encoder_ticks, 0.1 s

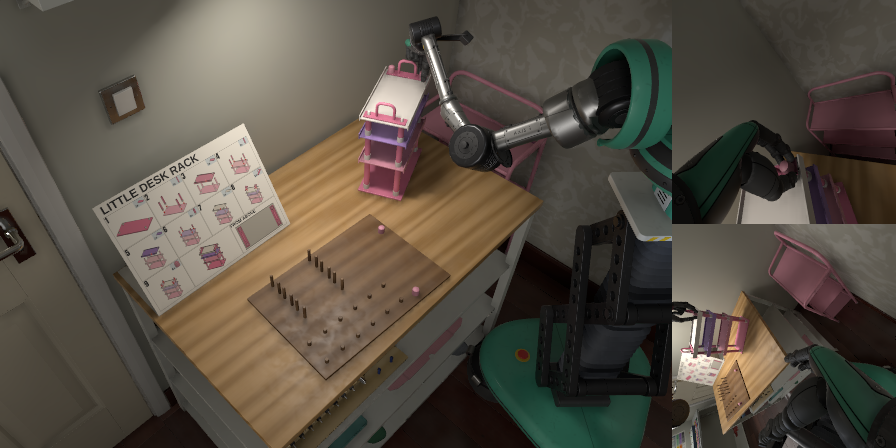R joints 8 55 -32 118 -81 56 -120, 306 -51 255, -49 86 -13, 64 26 -72, 96, tips 15 -12 123, 21 106 124, 4 106 125, -13 107 122, -28 104 102. L joints 17 44 16 88 52 -76 -19, 506 492 280, 6 0 -100, -99 12 -6, 14, tips 16 -29 124, 24 -56 125, 6 -59 125, -10 -43 56, -22 -42 51. Torso joints 381. Base. Camera -848 728 1152, 68 0 -74, 0 -100 -1
2143,2668,1685,3393,1127,2690,688,96,15,-12,123,21,106,124,4,106,125,-13,107,122,-28,104,102,2236,2544,2225,3049,2640,1183,1827,14,16,-29,124,24,-56,125,6,-59,125,-10,-43,56,-22,-42,51,381,0,0,2048

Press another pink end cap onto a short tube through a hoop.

2143,2668,1685,3393,1127,2690,688,96,15,-12,123,21,106,124,4,106,125,-13,107,122,-28,104,102,2236,2544,2224,3048,2640,1183,1826,31,15,-23,124,25,-68,125,6,-70,125,-10,-41,61,-21,-40,55,381,0,0,2048
